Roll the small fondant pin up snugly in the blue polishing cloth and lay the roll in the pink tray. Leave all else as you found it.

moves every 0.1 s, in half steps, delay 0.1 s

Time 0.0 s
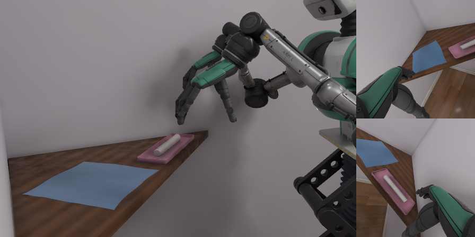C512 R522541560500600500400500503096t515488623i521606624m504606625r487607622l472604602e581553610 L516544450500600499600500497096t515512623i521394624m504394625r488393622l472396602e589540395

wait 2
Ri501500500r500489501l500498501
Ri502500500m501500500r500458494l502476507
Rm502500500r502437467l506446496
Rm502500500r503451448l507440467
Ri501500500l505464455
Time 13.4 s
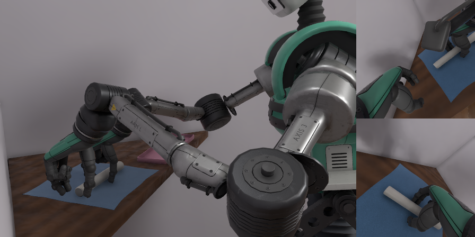C512 R449585469500600500406500535040t515519624i524574625m506574625r490541564l479539559e527555525 L446574422500600500592500460040t515481624i524426625m506425625r490460566l479461560e527549355

R505456504r500499501
R520456515
R538470532 L503500503
R554486546e518506561 L514506522
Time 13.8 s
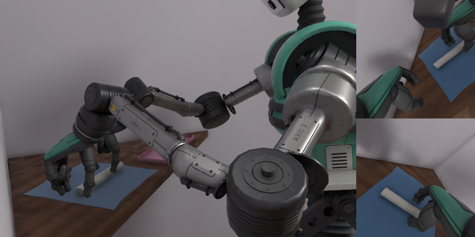C512 R452578471500600500406500535040t515519624i524574625m506574625r490540566l479539559e527554526 L446574422500600500592500460040t515481624i524426625m506425625r490460566l479461560e527549354

R563494553e523498577 L526514542
R567502552501498498500e529502577 L531518553
R568508548501496498500e538512568 L533518553
R568514544499494497500e544518563 L533518551
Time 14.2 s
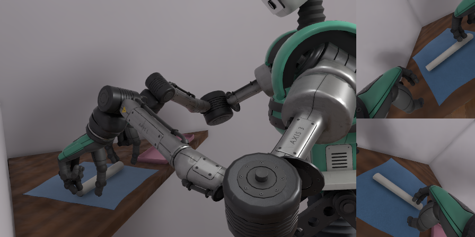C512 R465577482499600500406499534040t515519624i524574625m506574625r490540566l479539559e532555540 L451577430500600500592500460040t515481624i524426625m506425625r490460566l479461560e526551357

R563514540499492497500 L530516548
R540510526 L520510530
R515504511
L500500500
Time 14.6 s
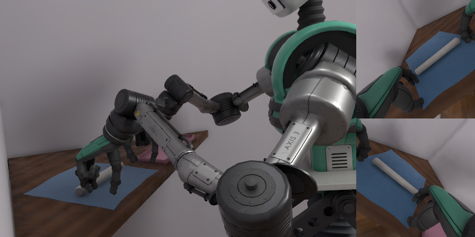C512 R475579489500600500405500531040t515519624i524574625m506574625r490540566l479539559e540558552 L456580438500600500592500460040t515481624i524426625m506425625r490460566l479461560e525555360

hold
hold
hold
hold
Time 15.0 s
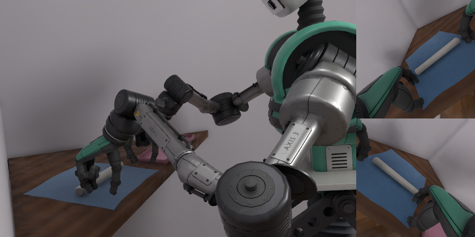C512 R475580488500600500405500531040t515519624i524574625m506574625r490540566l479539559e540558552 L456580438500600500592500460040t515481624i524426625m506425625r490460566l479461560e525555360

L500498500
hold
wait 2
R499514496 L499516502
R500530494 L497532501
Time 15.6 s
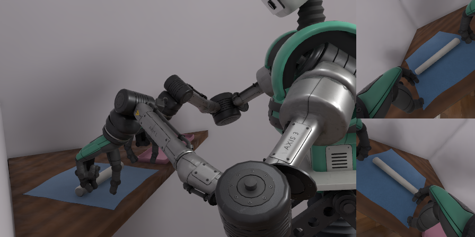C512 R475580488500600500405500531040t515519624i524574625m506574625r490540566l479539559e540558552 L456580438500600500592500460040t515481624i524426625m506425625r490460566l479461560e525555360

R500534494 L498538499
R501526498 L500530500
R500516500 L502518501
hold
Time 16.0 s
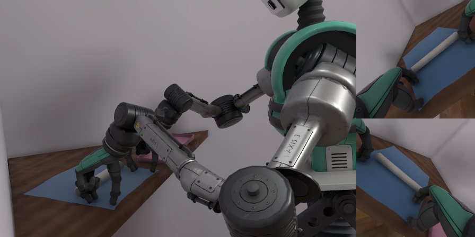C512 R475586487500600500405500530040t515519624i524574625m506574625r490540566l479539559e541560551 L456586438500600500592500460040t515481624i523426625m506426625r490460566l479461560e527557360

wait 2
Rt500503500i500498500m500498500 Lt500497500i500503500m500502500
R499502502t500505500i500496500m500495500 L500502500t500495500i500505500m500504500
Ri500496500 Lm500504500
Rt500505500i500496500m500495500 Lt500496500i500505500m500504500
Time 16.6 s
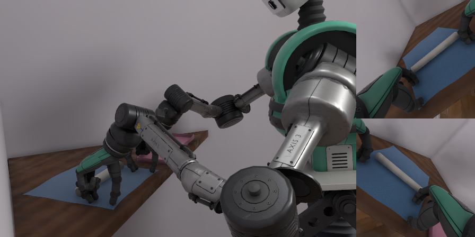C512 R475586487500600500405500530034t515522624i524571625m506571625r490540566l479539559e542560551 L456586438500600500592500460034t515477624i524429625m506428625r490460566l479461560e527557360

R502502501t500504500i500496500m500495500 Lt500496500i500505500m500504500
Rt500504500i500496500m500495500 Li500505500m500504500
R500502500t500505500i500496500m500495500 Lt500496500i500506500m500504500
Rt500505500i500496500m500495500 Lt500496500i500506500m500504500
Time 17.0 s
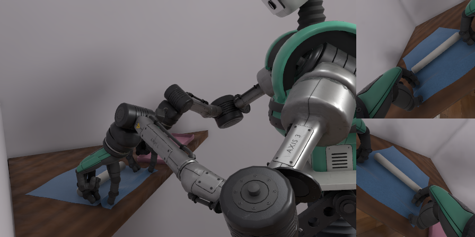C512 R475586487500600500405500530026t515526625i524567625m506566625r490540566l479539559e542560551 L456586438500600500592500460026t515474624i524433626m506433625r490460566l479461560e527557360

Rt500505500i500496500m500495500 L500504500t500496500i500506500m500504500
R500502500t500505500i500496500m500495500 Lt500496500i500506499m500504500
Rt500505500i500496500m500495500 Lt500496500i500506499m500504500
Rt500505500i500495500m500495500 Lt500496500i500506500m500504500
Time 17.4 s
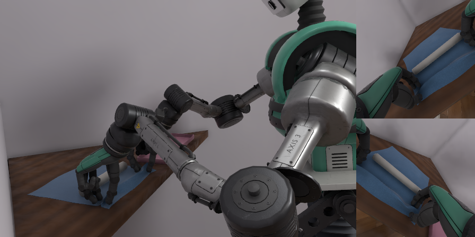C512 R475586487500600500405500530015t515531625i524562625m506560625r490540566l479539559e541560551 L456586438500600500592500460016t515470624i524440626m506438625r490460566l479461560e527557360

R498504499t500505500i500495500m500495500 L500504500t500495500m500504500
Rt500506500i500495500m500495500 L499504502t500495500i500505500m500504500
Rt500506500i500495500m500495500 Lt500495500i500506500m500505500
R500504500t500506500i500495500m500494500 Lt500495500i500506499m500505500
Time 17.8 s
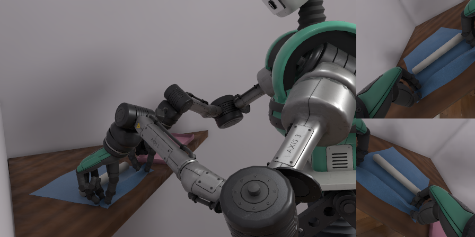C512 R475586487500600500405500530004t515536625i524556625m506554626r490540566l479539559e541560551 L456586439500600500592500460006t515465625i524446626m506443625r490460566l479461560e527557361

Rt500507500i500494500m500494500 Lt500494500i499506499m500505500
Ri500494499m500494499 Lt500493500m500505500
Rt500506498i499497499m500497498 Lt500498499m500505500
R500506500t502520494i497491497m499489495r500500499l500500499 Lt501496498i499502499
